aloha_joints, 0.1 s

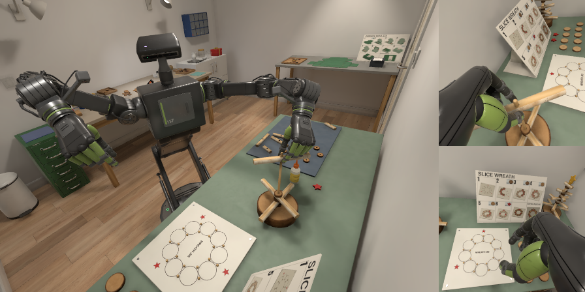R joints -20 130 29 87 139 -52 21, 521 -299 378, 1 43 -90, 100 0 1, 18, tips 15 23 124, 15 70 125, 6 43 75, -10 40 66, -21 39 60. L joints 99 32 -82 50 114 -67 0, 655 164 263, -15 -40 -91, -91 42 -3, 8, tips 17 -29 125, 16 -60 126, 7 -44 67, -10 -41 60, -21 -40 54. Torso joints 319. Base. Camera 1044 -236 671, -76 35 -55, 47 88 -9
[1.721, 0.551, -1.437, 0.870, 1.985, -1.162, -0.007, 0.08, 0.017, -0.029, 0.125, 0.016, -0.060, 0.126, 0.007, -0.044, 0.067, -0.010, -0.041, 0.060, -0.021, -0.040, 0.054, -0.343, 2.262, 0.511, 1.514, 2.418, -0.913, 0.363, 0.19, 0.015, 0.023, 0.124, 0.015, 0.070, 0.125, 0.006, 0.043, 0.075, -0.010, 0.040, 0.066, -0.021, 0.039, 0.060, 0.319, 0.000, 0.000, 0.000]

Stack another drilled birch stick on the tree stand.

[1.648, 0.580, -1.444, 0.926, 1.974, -1.089, -0.018, 0.00, 0.017, -0.035, 0.124, 0.017, -0.053, 0.125, 0.007, -0.044, 0.067, -0.010, -0.041, 0.060, -0.021, -0.040, 0.055, -0.343, 2.262, 0.510, 1.516, 2.417, -0.911, 0.363, 0.19, 0.015, 0.024, 0.124, 0.015, 0.070, 0.125, 0.006, 0.043, 0.075, -0.010, 0.040, 0.066, -0.021, 0.039, 0.060, 0.319, 0.000, 0.000, 0.000]
